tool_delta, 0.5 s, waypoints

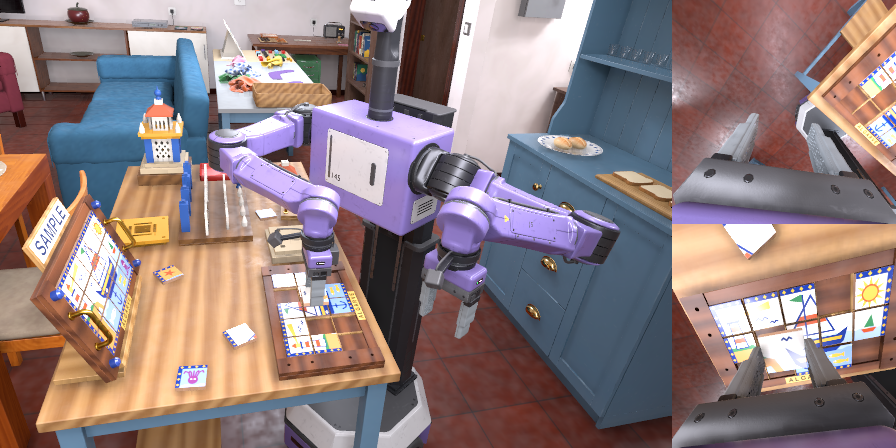R -7 635 855, 0 100 1, -21 -1 98, 55. L 229 542 670, 0 100 0, -69 0 73, 67. Base. Camera 733, 3 48 88, 100 -6 0

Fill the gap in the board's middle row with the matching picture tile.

R484478542502500499490 L500501499500500500500 B500500500
